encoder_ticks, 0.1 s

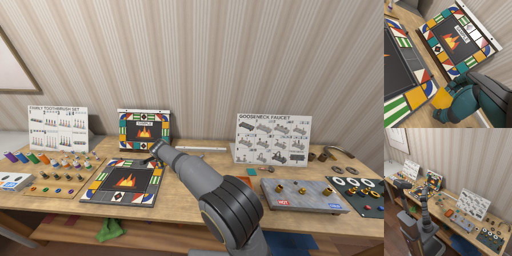R joints -55 24 -13 89 -20 36 41, 472 347 101, 2 0 -100, 96 28 2, 39, tips 13 13 105, 18 64 105, 3 65 106. Torso joints 363. Base. Camera 28 165 615, 83 5 -55, 7 -100 0
1425,2316,1899,3058,1815,2455,2514,39,13,13,105,18,64,105,3,65,106,363,0,0,2048

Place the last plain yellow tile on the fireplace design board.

1253,2344,1825,3028,1761,2542,2718,24,14,30,102,18,54,103,4,58,104,363,0,0,2048
